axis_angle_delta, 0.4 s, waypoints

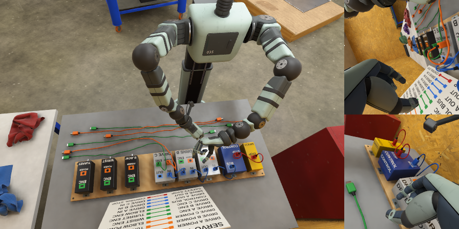R 445 -116 924, -14 29 -95, 82 57 5, 14, tips 13 21 105, 13 58 105, 5 37 62, -8 34 56. L 605 -166 1050, 70 -50 -52, 48 86 -18, 20, tips 12 -17 105, 12 -62 105, 5 -36 62, -8 -34 55. Base. Camera 793 -331 1778, -48 10 -87, 13 99 4

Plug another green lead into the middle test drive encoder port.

right position: -3.4 6.3 -4.4; rotation: 0.66 0.40 -0.64 30.6; gripper: 1.5; thumb: 0.0 -0.2 0.0; index: 0.0 0.2 0.0; middle: 0.0 0.0 0.0; ring: 0.0 0.0 0.0
left position: 0.0 0.0 0.0; gripper: 2.0; thumb: 0.0 0.0 0.0; index: 0.0 0.0 0.0; middle: 0.0 0.0 0.0; ring: 0.0 0.0 0.0
base: 0.0 0.0 0.0
